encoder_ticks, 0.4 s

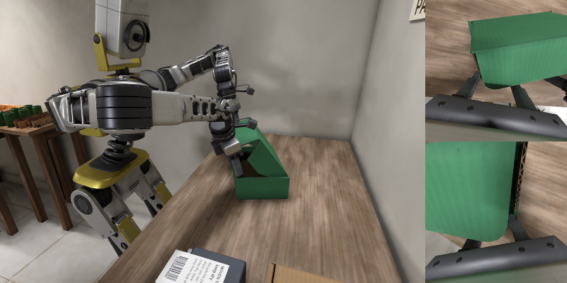R joints 103 26 -107 110 88 -57 49, 417 2 100, 18 30 -94, 61 -78 -13, 52. L joints 120 53 -112 131 92 -72 75, 369 161 156, 23 -9 -97, -5 -100 8, 68. Torso joints 359. Base. Camera 595 -645 465, -34 86 -38, 94 35 -3
3215,2338,826,3300,3045,1405,2606,52,3409,2648,770,3543,3100,1234,2896,68,359,0,0,2048

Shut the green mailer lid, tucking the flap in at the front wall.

3216,2339,826,3302,3044,1404,2607,68,3357,2595,745,3449,3067,1278,2860,68,360,0,0,2048
